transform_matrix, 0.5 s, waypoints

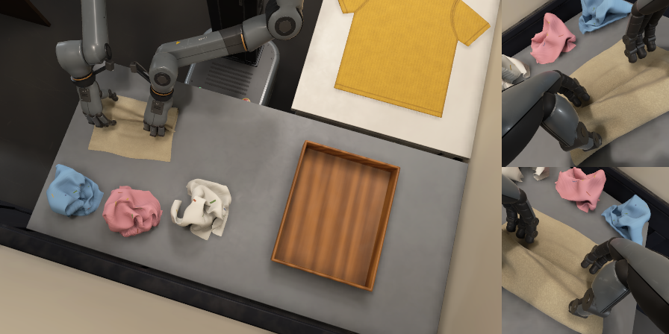R 517 -202 43, -18 17 -97, 98 12 -16, 60, tips 16 9 124, 27 85 125, 6 85 125, -16 85 121. L 494 -62 34, -14 -17 -97, -99 -3 15, 60, tips 16 -9 123, 27 -85 125, 6 -85 125, -16 -85 121. Base. Camera 783 347 1165, -19 -6 -98, -30 95 0
right matrix: -0.091 0.980 -0.175 0.517 0.979 0.121 0.166 -0.202 0.184 -0.157 -0.970 0.043; gripper: 0.060; thumb: 0.016 0.009 0.124; index: 0.027 0.085 0.125; middle: 0.006 0.085 0.125; ring: -0.016 0.085 0.121
left matrix: 0.056 -0.988 -0.141 0.494 -0.984 -0.031 -0.174 -0.062 0.167 0.149 -0.975 0.034; gripper: 0.060; thumb: 0.016 -0.009 0.123; index: 0.027 -0.085 0.125; middle: 0.006 -0.085 0.125; ring: -0.016 -0.085 0.121
base: 0.000 0.000 0.000

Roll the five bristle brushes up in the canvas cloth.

right matrix: -0.095 0.983 -0.159 0.518 0.978 0.121 0.168 -0.202 0.184 -0.140 -0.973 0.036; gripper: 0.059; thumb: 0.017 0.008 0.124
left matrix: 0.052 -0.992 -0.117 0.494 -0.984 -0.031 -0.174 -0.063 0.169 0.124 -0.978 0.031; thumb: 0.017 -0.009 0.123
